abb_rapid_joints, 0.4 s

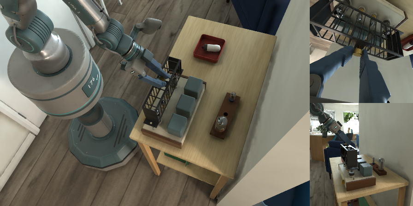R joints 5 14 142 0 -17 0, 521 -41 241, 66 -6 -75, 8 100 0, 23. Torso joints 244. Camera 687 -519 1038, -20 41 -89, 97 22 -11
MoveAbsJ [4.8,14.2,141.8,0.0,-17.5,-0.2], vmax, fine, tool0;
g_MoveTo 22.6;
Set_torso [244.1];

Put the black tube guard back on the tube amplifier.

MoveAbsJ [4.6,15.5,142.0,0.5,-19.0,-0.5], vmax, fine, tool0;
g_MoveTo 0.3;
